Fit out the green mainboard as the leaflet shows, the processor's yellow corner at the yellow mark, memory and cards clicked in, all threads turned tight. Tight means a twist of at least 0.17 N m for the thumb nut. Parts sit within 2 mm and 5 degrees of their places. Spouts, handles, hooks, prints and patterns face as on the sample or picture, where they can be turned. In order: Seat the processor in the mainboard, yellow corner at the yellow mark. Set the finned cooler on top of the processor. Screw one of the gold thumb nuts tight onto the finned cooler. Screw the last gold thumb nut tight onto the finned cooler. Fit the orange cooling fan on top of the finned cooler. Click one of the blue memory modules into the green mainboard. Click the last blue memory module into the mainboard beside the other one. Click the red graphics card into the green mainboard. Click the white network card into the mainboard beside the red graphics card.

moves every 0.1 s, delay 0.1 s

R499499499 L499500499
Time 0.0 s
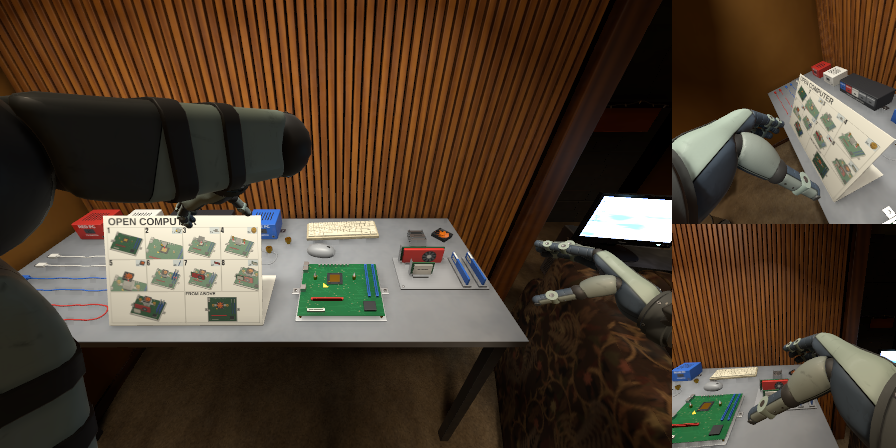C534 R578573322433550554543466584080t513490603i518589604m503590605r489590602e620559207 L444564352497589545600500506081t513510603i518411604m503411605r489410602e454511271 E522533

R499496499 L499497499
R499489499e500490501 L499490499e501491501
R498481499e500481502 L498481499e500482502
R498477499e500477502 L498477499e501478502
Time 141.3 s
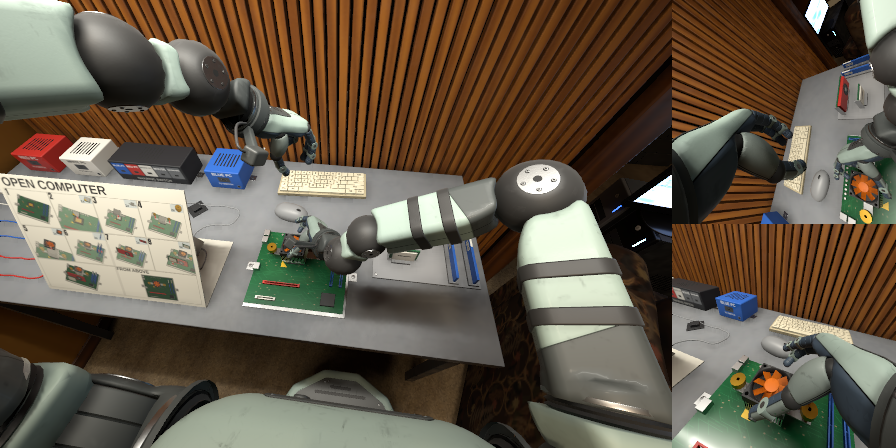C555 R474636332433574509515501599080t513490603i519589604m505581606r491534555e559561300 L481578335501600504429504430032t513483604i520438605m505438605r492466555e422507261 E507554

Rt500499500
Rm500502500
hold
R502499499t500506502i500498501m500499500
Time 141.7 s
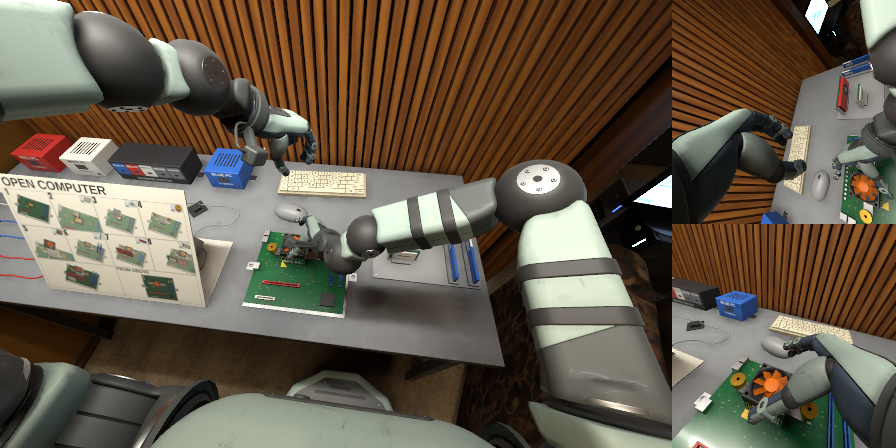C555 R474636332433574509515501599080t513489603i520589604m505589605r491534555e559561300 L481578335501600504429504430032t513483604i520438605m505438605r492466555e422507261 E507554

R505499499501498499500t500510501i500495501m500495500
R510499499502496499500t500511501i500492501m500492500
R519498499503493498500t500511500i500490500m500490500
R528498499504489496500t500510500i500490500m500489500e530494493
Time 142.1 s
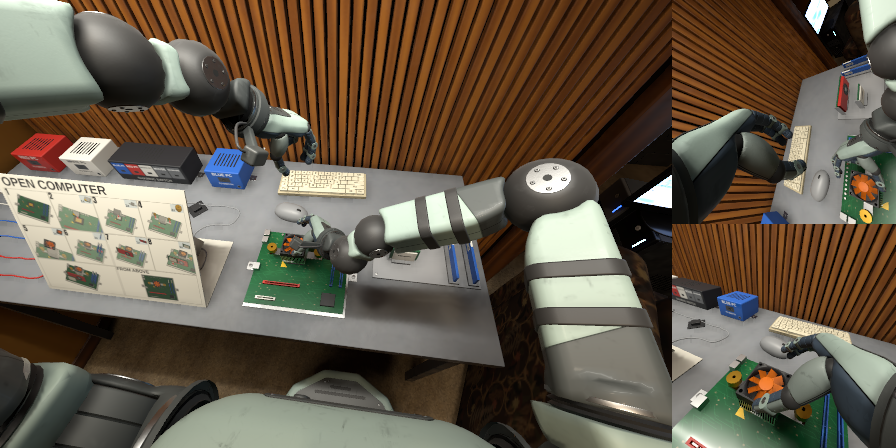C555 R478636332434575507509498600067t513502605i520580605m505581605r491534555e565559299 L481578335501600504429504430032t513483604i520438605m505438605r492466555e422507261 E507554

R535497499505486494500t500511500i500490500m500489500e539494489
R540497499506485494500t500511500i500490500m500489500e540493486
R541497499507484494500t500505500i500489500m500489500e540492483
R541497499507483494500t500503500i500495500m500495500e536495482
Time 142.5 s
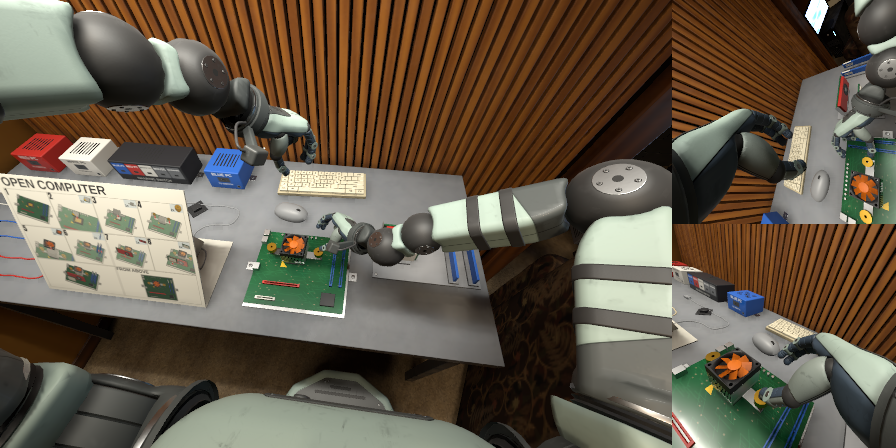C555 R495635332440580500486490598041t513513605i520567605m505567605r491534555e581556293 L481578335501600504429504430032t513483604i520438605m505438605r492466555e422507261 E507554

R540497499506483493500t500503500i500495500m500495500e533495481
R540497499506484493500t500506499m500497499
R541498499506484493500t500499500i500499500m500499500
R540497499507484493500t500502500i500498500m500498500
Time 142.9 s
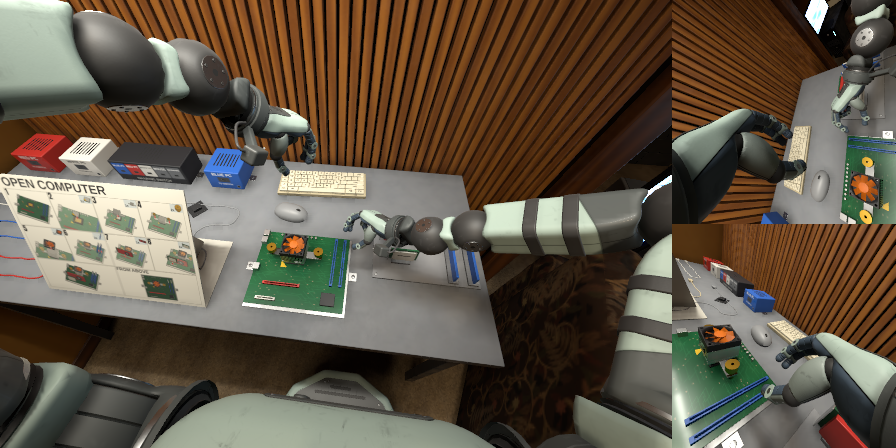C555 R513634332449586494461483590033t513517604i520563605m505563605r491534555e595553284 L481578335501600504429504430032t513483604i520438605m505438605r492466555e422507261 E507554

R540497499507483494500t500499500i501500500m500499500
R540498499506483493500
R540498499506484493500m500501500
R539497499506484493500m500501500
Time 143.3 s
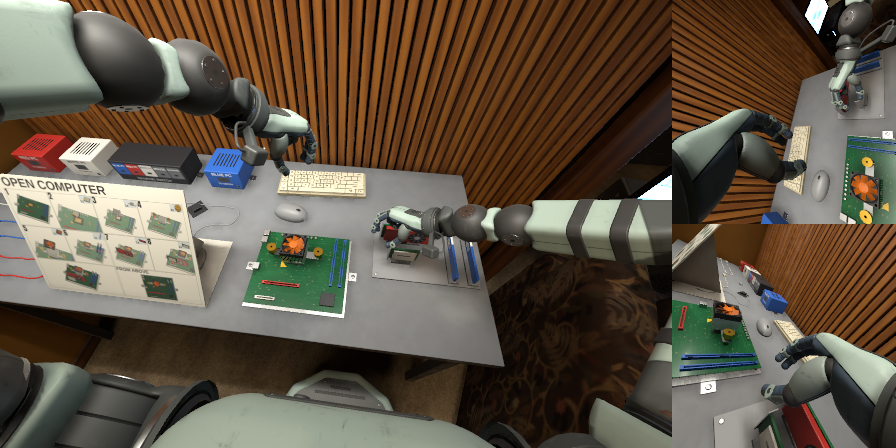C555 R531633332460591492438479576034t513516604i520563605m505562605r491534555e602550277 L480578335501600504429504430032t513483604i520438605m505438605r492466555e422507261 E507554

R539498498506484493500i499500500
R538500498506484494500
R537504499506484494500
R537508499506484493500
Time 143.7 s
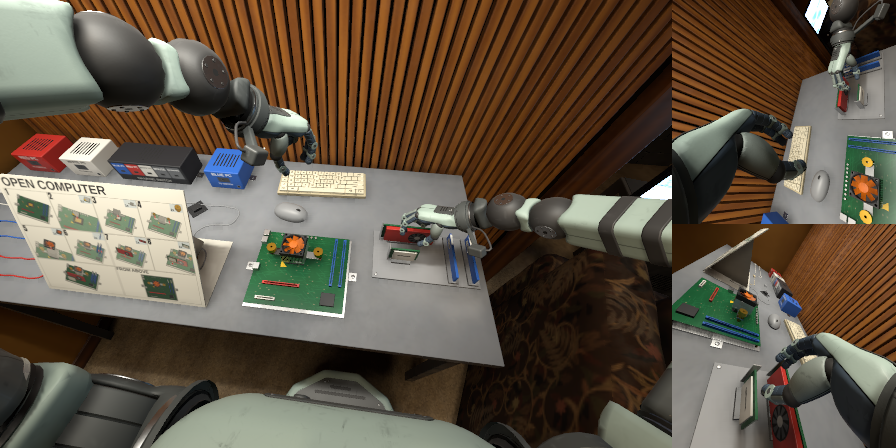C555 R548634332470595492420480556034t513516604i520563605m505563605r491534555e605549273 L480578335501600504429504430032t513483604i520438605m505438605r492466555e422507261 E507554

R535511498506484493500
R534513498506484493500
R534514498506483493500
R533513499506484493500
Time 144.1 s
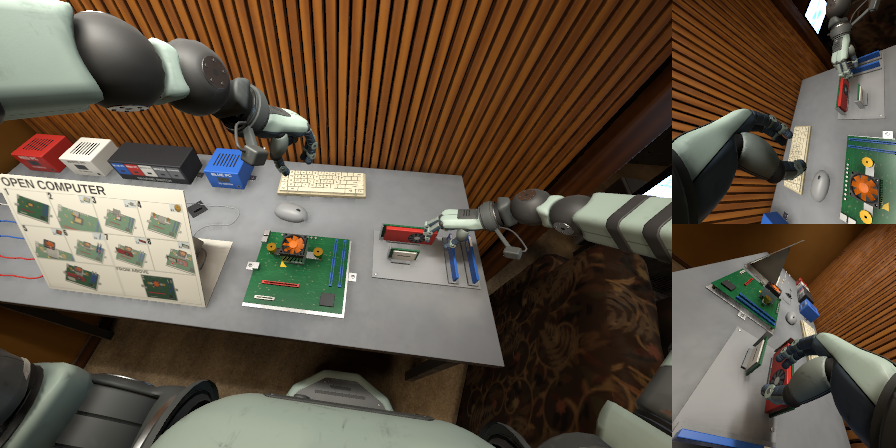C555 R564640332482598496407484532034t513516604i520563605m505563605r491534555e604550274 L480578335501600504429504430032t513483604i520438605m505438605r492466555e422507261 E507554

R530511499506486494500
R526509498505488495500
R518507498503492496500
R510504499502495498500
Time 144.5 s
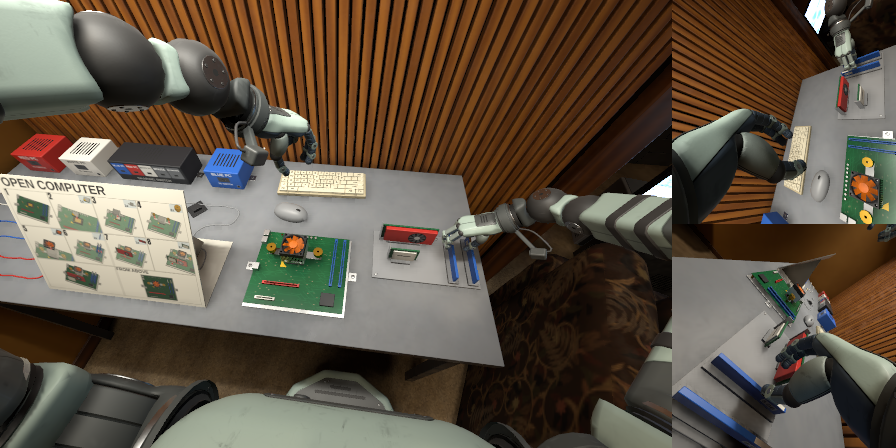C555 R576644331489599500402490514034t513516604i520563605m505563605r491534555e603553276 L480578335501600504429504430032t513483604i520438605m505438605r492466555e421507261 E507554

R504501499
hold
hold
hold
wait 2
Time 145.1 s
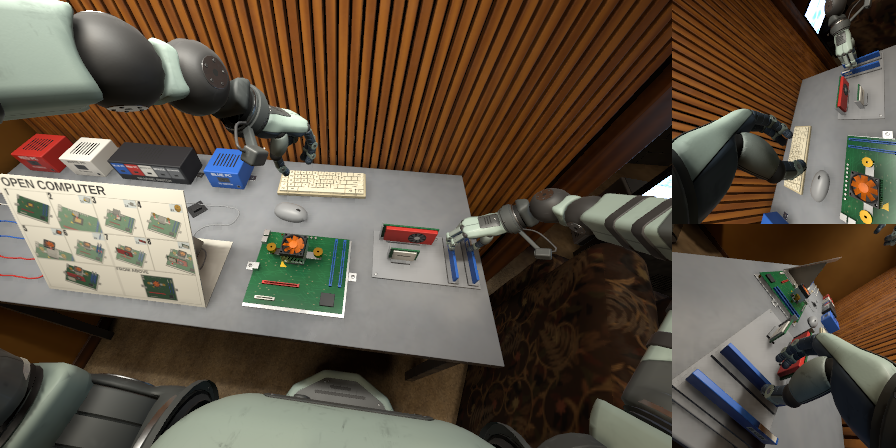C555 R578645332490599501401490512034t513516604i520563605m505563605r491534555e603553277 L480578335501600504429504430032t513483604i520438605m505438605r492466555e422507261 E507554

R498499499
R497500499
hold
R499499499
hold
Rt500502500i500498500m500499500
R499502499t500505500i500495500m500495500
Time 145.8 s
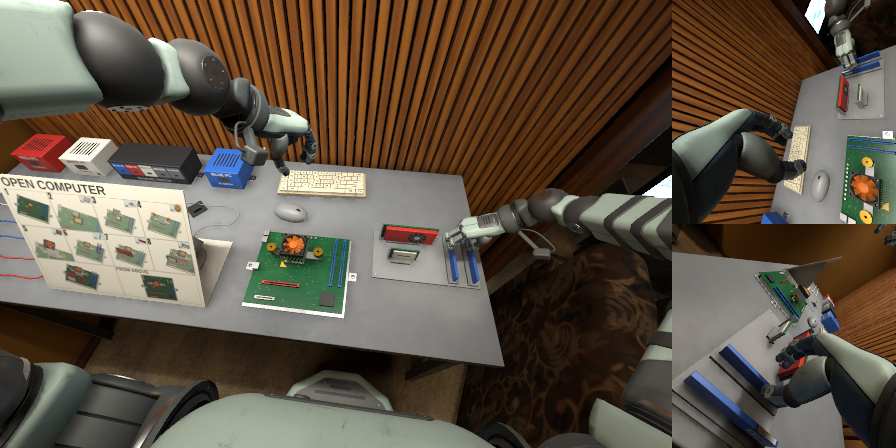C555 R577645332490599501401490512034t513516604i520563605m505563605r491534555e603553277 L480578335501600504429504430032t513483604i520438605m505438605r492466555e422507261 E507554

R499505499i500495500
R498509499t500504500i500495500m500495500
R498513500t500504500i500495500m500495500
R498515499500499500500t500504500i500495500m500495500
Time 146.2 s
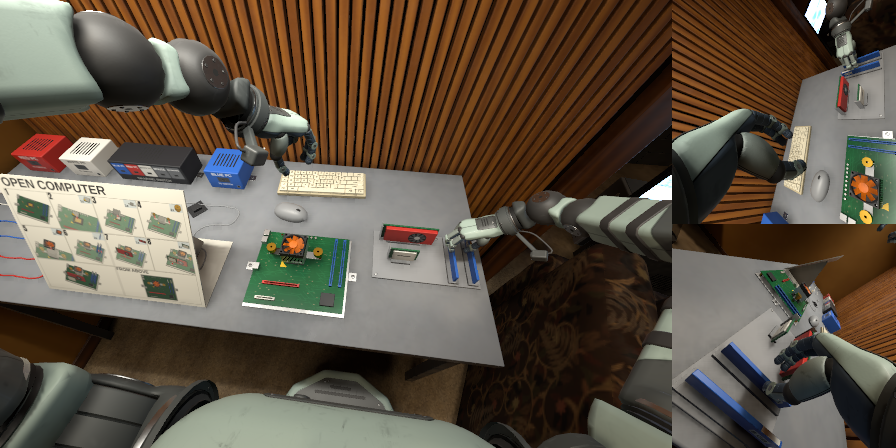C555 R577648332490599501401490512023t513521604i520557605m505557605r491534555e603556278 L480578335501600504429504430032t513483604i520438605m505438605r492466555e422507261 E507554

R498514499t500504500i500494500m500495500
R497511499t500504500i500494500m500495500
R498506499t500504500i500494500m500495500
R499502499t500504500i500494500m500495500
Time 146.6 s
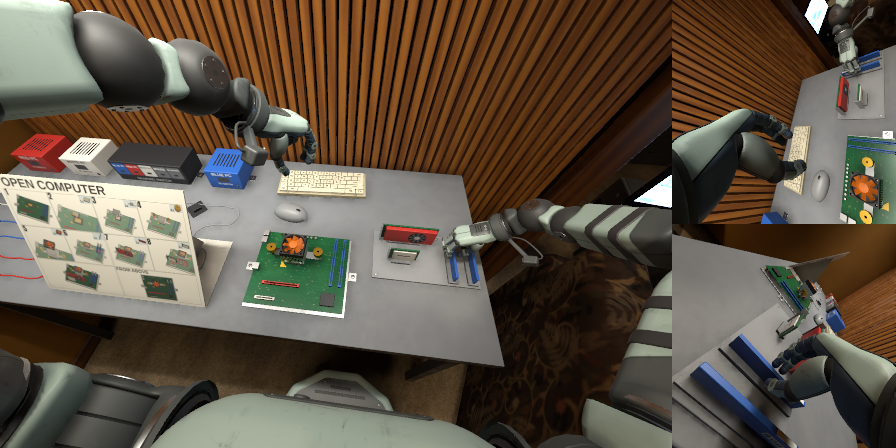C555 R576654332490599500401490511012t513526605i520550606m505551605r491534555e602560280 L480578335501600504429504430032t513483604i520438605m505438605r492466555e422507261 E507554

Rt500505500i500494500m500495500
Rt499505500i500494500m500495500
Rt499500500i500498499m500495500
Rt501511496i498492497m500496497
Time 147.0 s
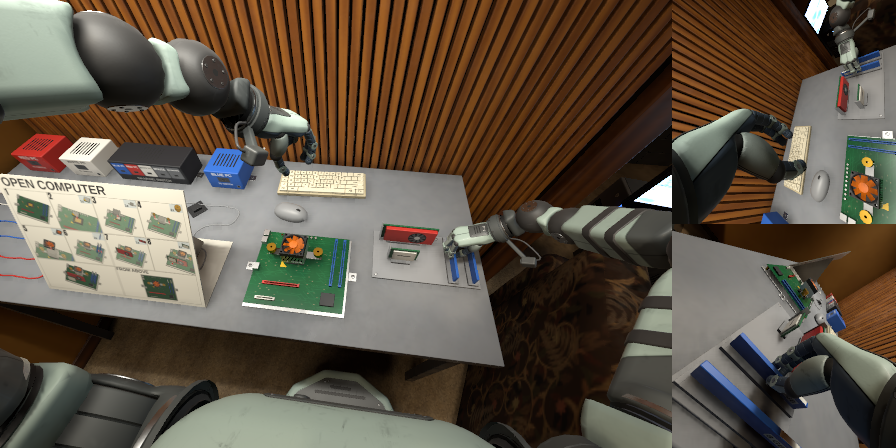C555 R576654332490599501401490511004t513529605i520545606m505546606r491534555e602560280 L480578335501600504429504430032t513483604i520438605m505438605r492466555e422507261 E507554

Rt504531484i496485492m499488492r500500498
Rt508546468i494478487m498482486
Rt509547463i493475483m498480485r500500497
Rt509546464i492474483m498479485
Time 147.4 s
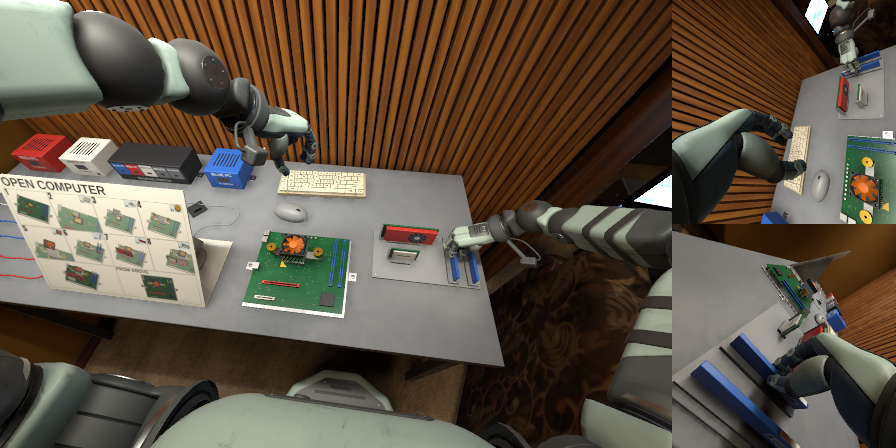C555 R576654332490599500401490511000t513531604i520543606m505544604r491534553e602560280 L480578335501600504429504430032t513483604i520438605m505438605r492466555e422507261 E507554

R499496499r500500498
R499493499t508545465r500500498
R498487498r500500498e503493495
R497480496
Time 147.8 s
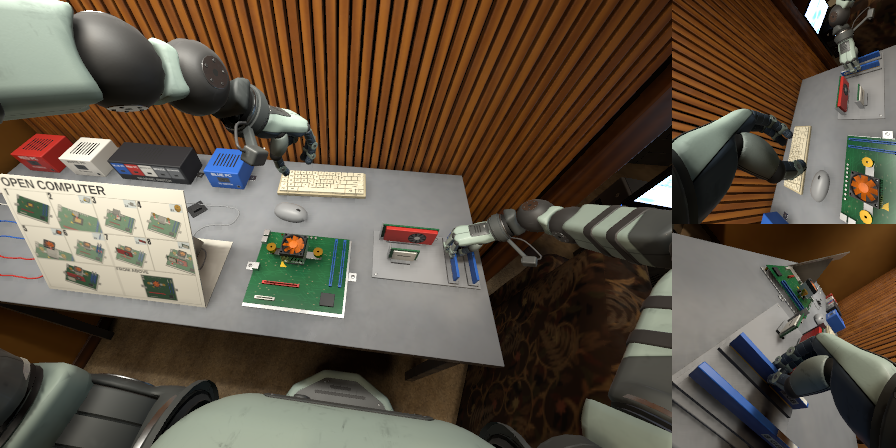C555 R576653331490599500401490511000t513531604i520543606m505544604r491534551e603558279 L480578335501600504429504430032t513483604i520438605m505438605r492466555e422507261 E507554

R494471493r500501498
R491464490
R487457487
R485454486r500501498
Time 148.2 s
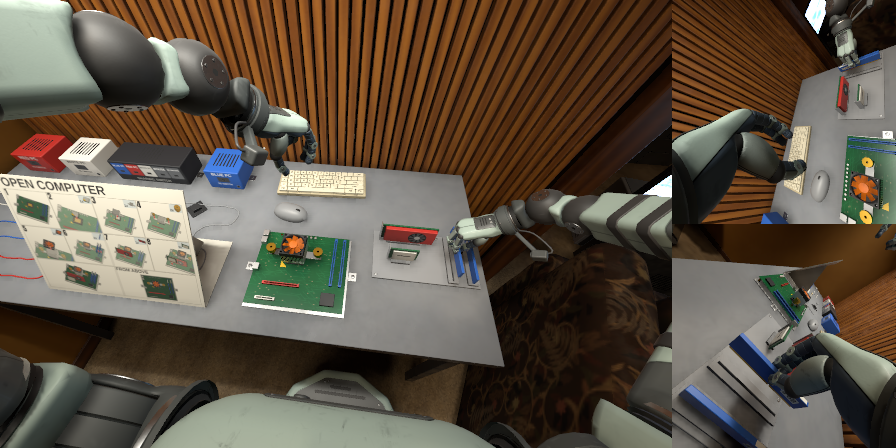C555 R573639329490599501401490511000t513531604i520543606m505544604r491535549e603545272 L480578335501600504429504430032t513483604i520438605m505438605r492466555e421507261 E507554

R482458487
R478465489
R472478492
R465492496
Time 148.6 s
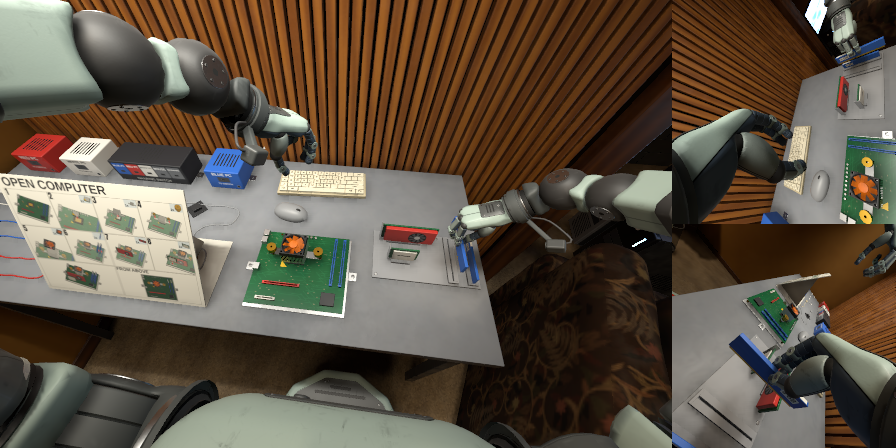C555 R565622324490599501401490511000t513531604i520543606m505544604r491536547e601534266 L480578335501600504429504430032t513483604i520438605m505438605r492466555e422507261 E507554

R458505500
R454514502
R452518502
R451518502e482511526
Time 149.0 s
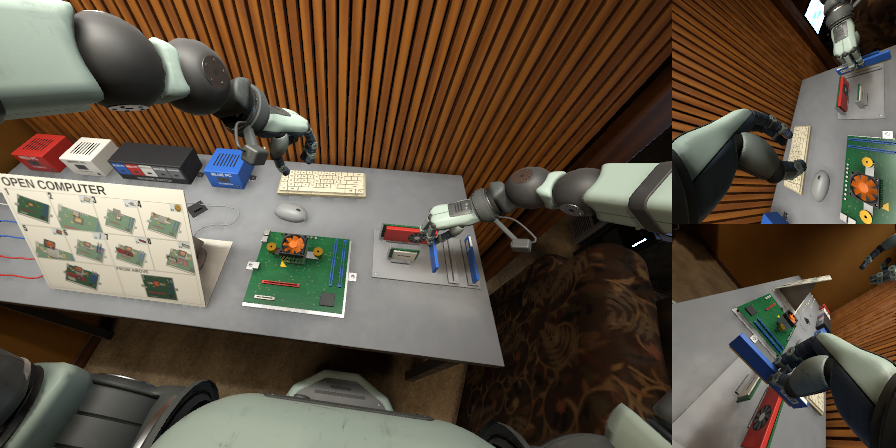C555 R546626324490599500401490511000t513531604i520543606m505544604r491536547e594535274 L480578335501600504429504430032t513483604i520438605m505438605r492466555e422507261 E507554

R451518502e480513526
R452518502
R452519503
R452519503
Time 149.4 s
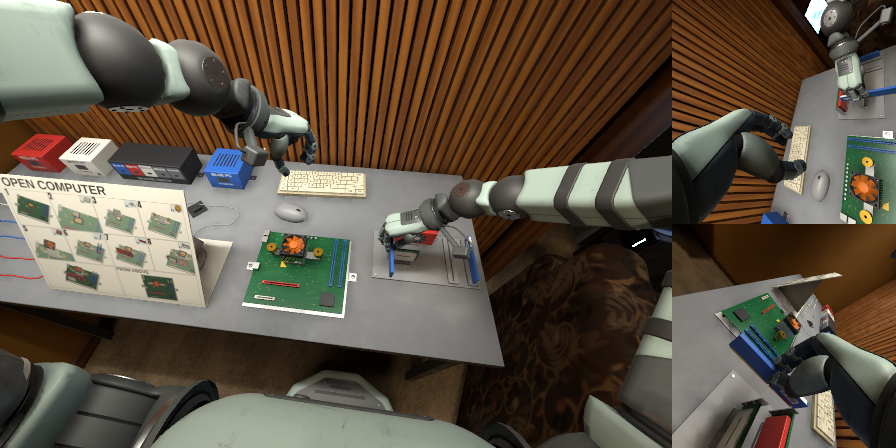C555 R525634325490599500401490511000t513531604i520543606m505544604r491536547e583541286 L480578335501600504429504430032t513483604i520438605m505438605r492466555e422507261 E507554

R456519502
R460518502
R469516501
R479514500
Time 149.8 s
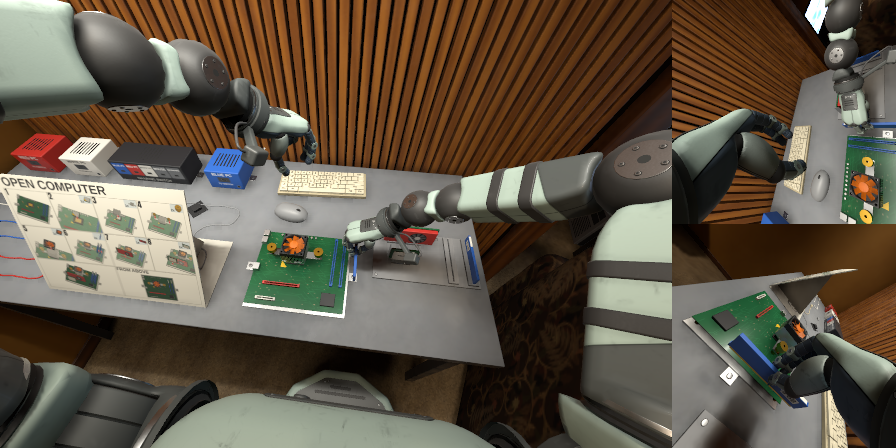C555 R506643326490599500401490511000t513531604i520543606m505544604r491536547e572548294 L481578335501600504429504430032t513483604i520438605m505438605r492466555e422507261 E507554

R490510500
R497507500
R500503499
hold
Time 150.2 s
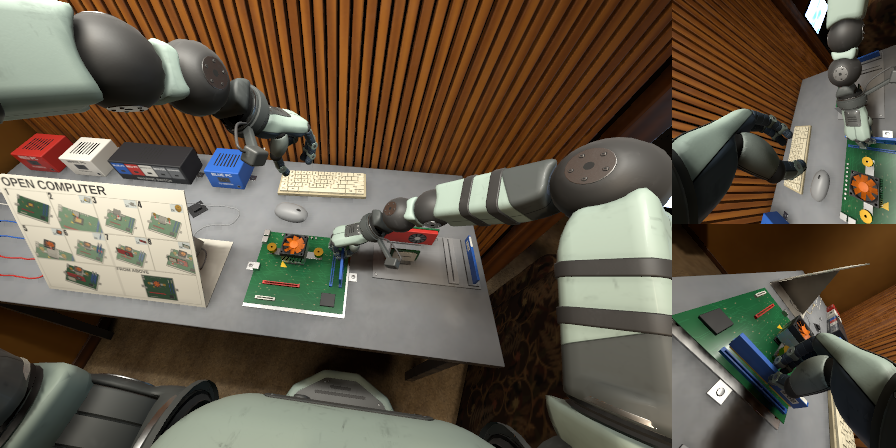C555 R502648327490599500401490511000t513531604i520543606m505544604r491536547e569551296 L481578335501600504429504430032t513483604i520438605m505438605r492466555e422507261 E507554

hold
Rt509545465i491473483r500501500
hold
R502499499
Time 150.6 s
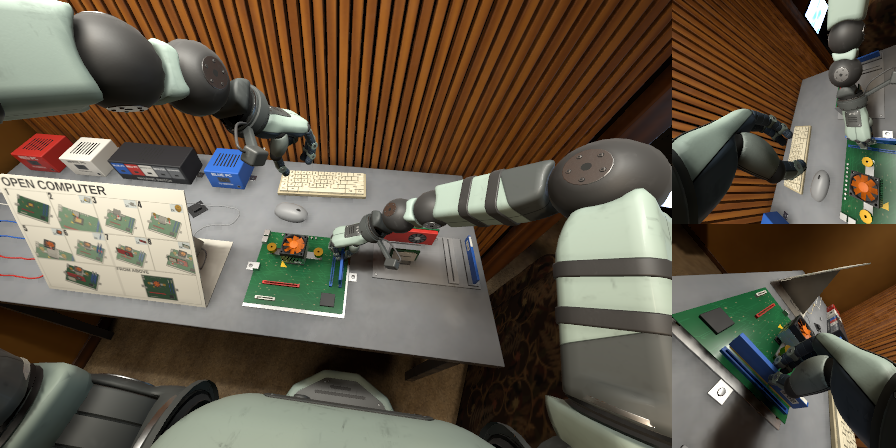C555 R502647327490599500401490511000t513531604i520543606m505544604r491536547e569551296 L481578335501600504429504430032t513483604i520438605m505438605r492466555e422507261 E507554

hold
hold
hold
R501501499500500499500
R501502500499500499500
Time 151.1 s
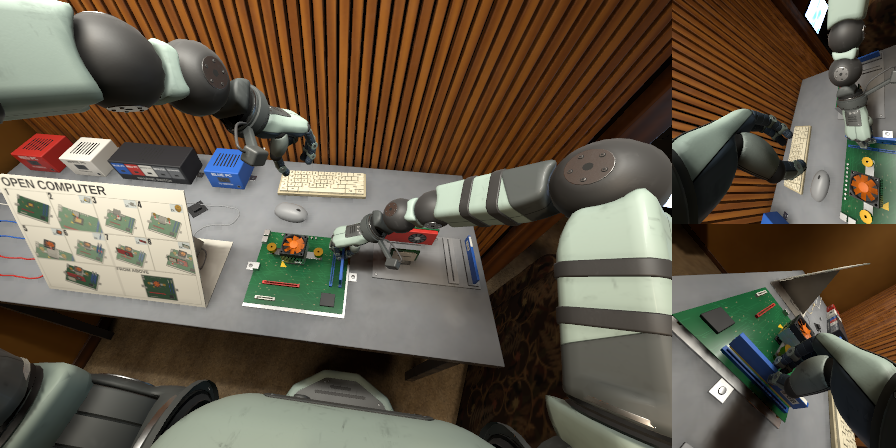C555 R502647327490599500401490511000t513531604i520543606m505544604r491536547e569551296 L481578335501600504429504430032t513483604i520438605m505438605r492466555e422507261 E507554

R501503500499500499500
R501504499499500499500
R501504499
R501503499
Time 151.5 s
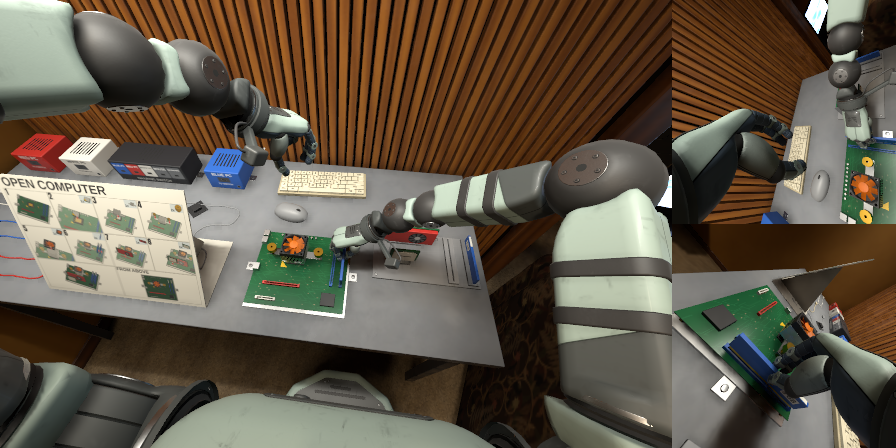C555 R503649327491600499401492511000t513531604i520543606m505544604r491536547e568552296 L481578335501600504429504430032t513483604i520438605m505438605r492466555e422507261 E507554

Ri491472482
hold
hold
R502504498
R502507498
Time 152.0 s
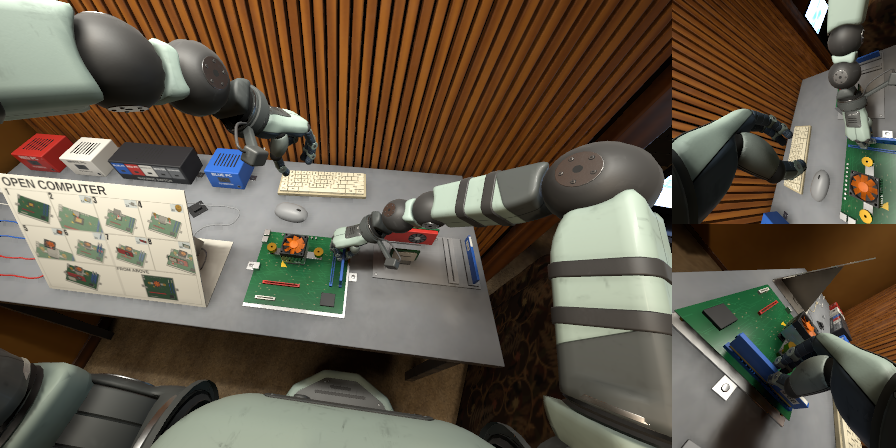C555 R503650327491600499401491511000t513531604i520543606m505544604r491536547e568552296 L481578335501600504429504430032t513483604i520438605m505438605r492466555e422507261 E507554

R502510498499500499500
R503513497
R503516497499500498500
R504517497i492473484
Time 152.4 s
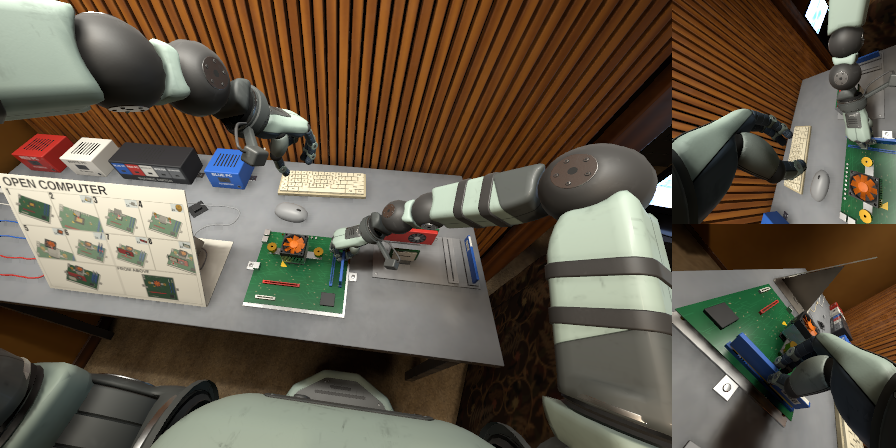C555 R503651328491600499401491511000t513531604i520543606m505544604r491536547e568554298 L481578335501600504429504430032t513483604i520438605m505438605r492466555e422507262 E507554

R504515497
hold
hold
R502505498499500499500
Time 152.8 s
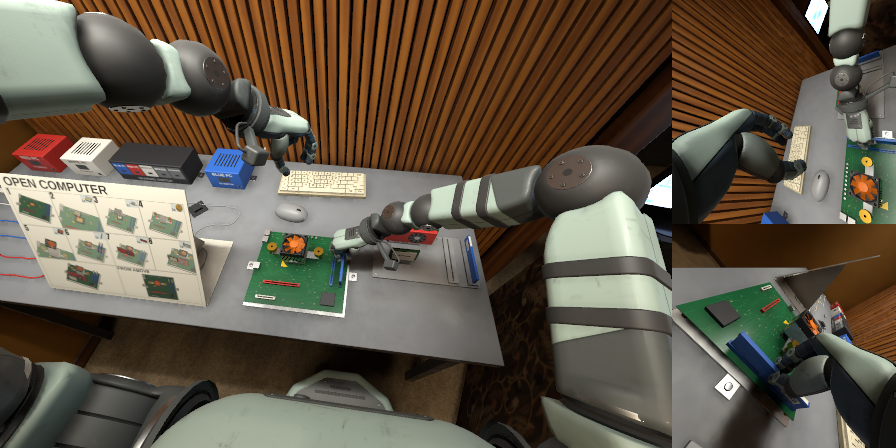C555 R503652328492600499401492511000t513532604i520544606m505544604r491536547e568554298 L481578335501600504429504430032t513483604i520438605m505438605r492466555e422507262 E507554

R500498499500500499500
R500498499
R500498499
hold
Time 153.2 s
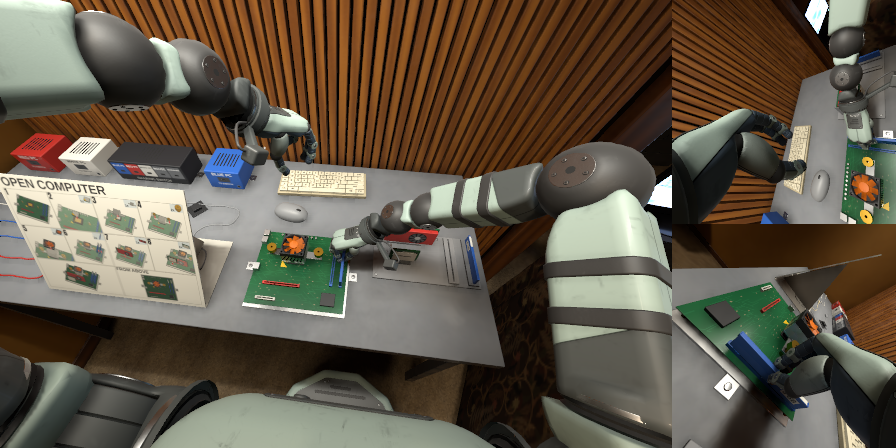C555 R503651327493600499401493511000t513532604i520544606m505544604r491536547e567552296 L481578335501600504429504430032t513483604i520438605m505438605r492466555e422507261 E507554

hold
R500499499t505537477i494479489m499483489
R501499499t501514495i498492497m500494497
R501499499500500499500t500499500i500501500m500501500
R501499499
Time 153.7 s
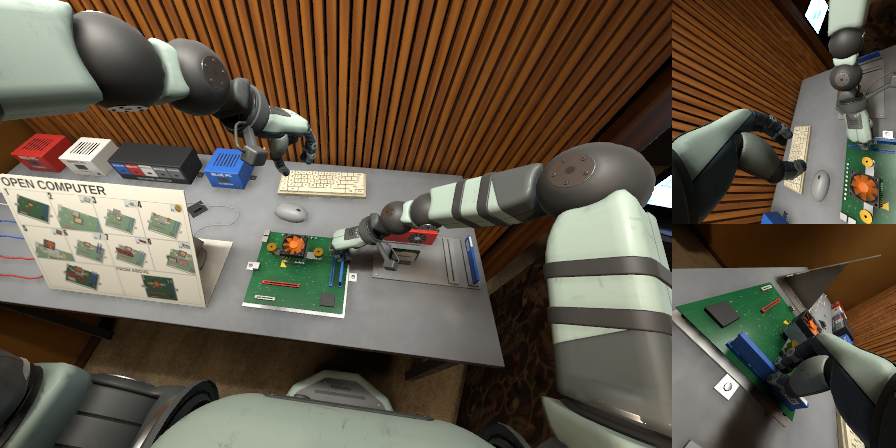C555 R503651327493600499401493511001t513531604i520544606m505545605r491536547e567552297 L481578335501600504429504430032t513483604i520438605m505438605r492466555e422507261 E507554

R501494499i499500500
R501489499t500500499i499500500m500500499
R501486498t500498499i499502499m500502499
R501486498t500495500i500507499m500506500r500499502e504494497
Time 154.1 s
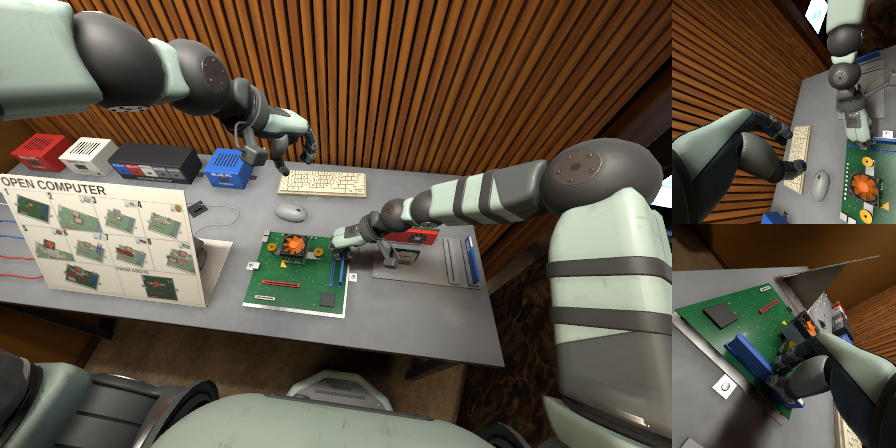C555 R503648327493600499401494511004t513529604i520546607m505546604r491536547e567549295 L481578335501600504429504430032t513483604i520438605m505438605r492466555e422507261 E507554

R500491499t500497501i500507499m500505501r500498505
Rt500500501i500504500r500498506
Rr500499505
Rr500499504
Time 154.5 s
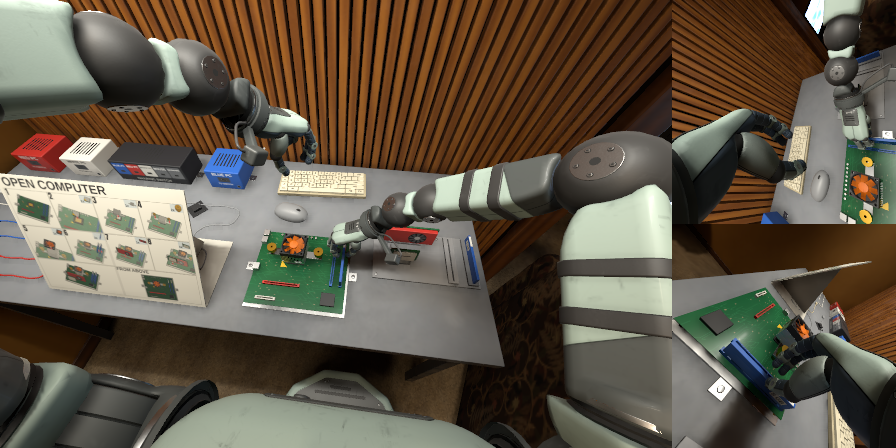C555 R503645327493600499401494511013t513526604i519552606m505551605r492534552e568548295 L481578335501600504429504430032t513483604i520438605m505438605r492466555e422507261 E507554

Rt499501500
hold
R503498499t500496500i501503500m500504500
R508495499t500493500i501507500m500507500
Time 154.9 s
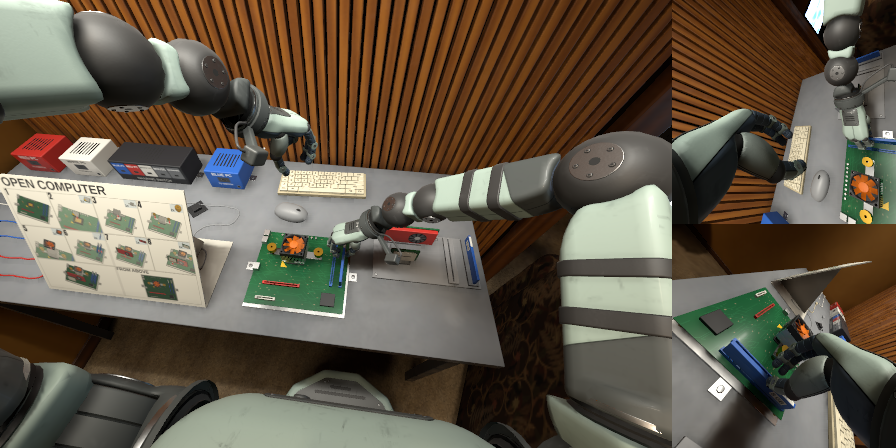C555 R503645327493600499401494511012t513527604i519552606m505551605r492533555e569548295 L481578335501600504429504430032t513483604i520438605m505438605r492466555e422507261 E507554

R516490499t500490500i500509500m500510500
R525484499500500501500t500492500i500508500m500508500
R534479500
R541477500
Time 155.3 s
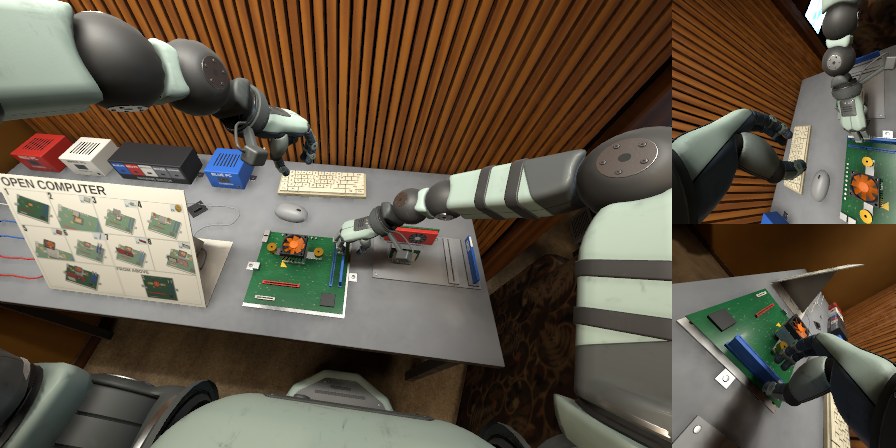C555 R511640327493600499401493511031t513518604i520562606m505562605r492533555e576543290 L481578335501600504429504430032t513483604i520438605m505438605r492466555e422507261 E507554

R546481500
R548488500500500500500
R549497501
R551504501500500501500
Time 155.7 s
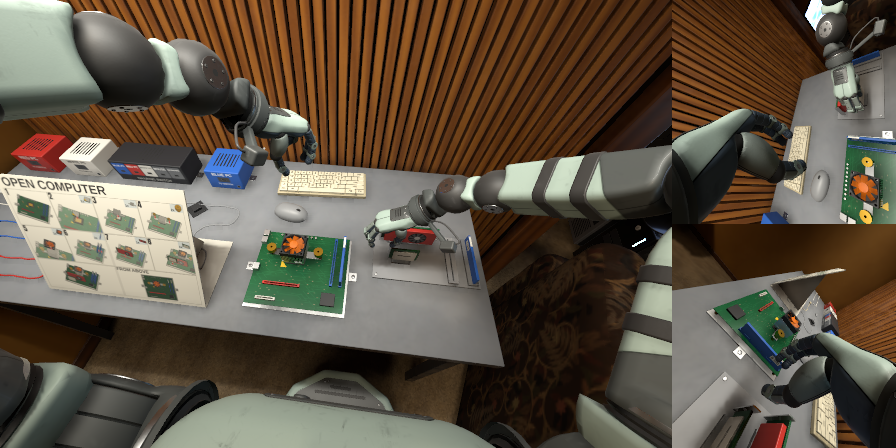C555 R531633328492600499401492511034t513516604i520563606m505563605r492533555e587539283 L481578335501600504429504430032t513483604i520438605m505438605r492466555e422507261 E507554

R552508501e525512489
R552510501
R552510500501500500500
R551510501
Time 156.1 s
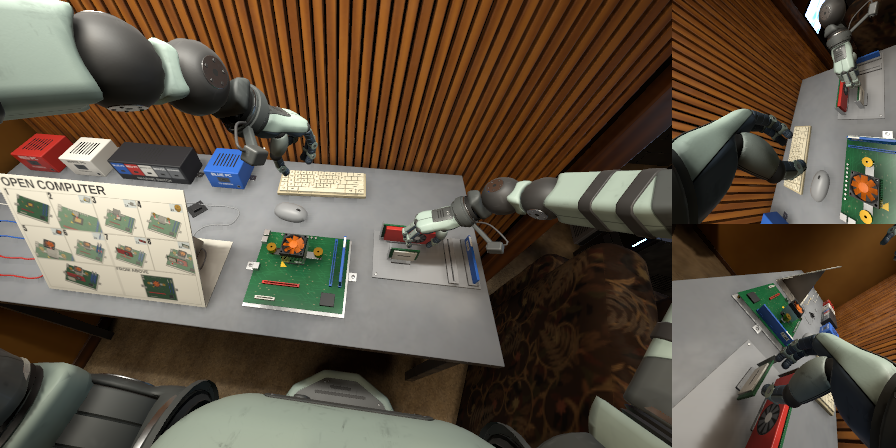C555 R554637329491600500401491511034t513516604i520563606m505563605r492533555e597544277 L480578335501600504429504430032t513483604i520438605m505438605r492466555e422507261 E507554

R551510501
R551510501500500500500
R548509501
R541508500500500500500
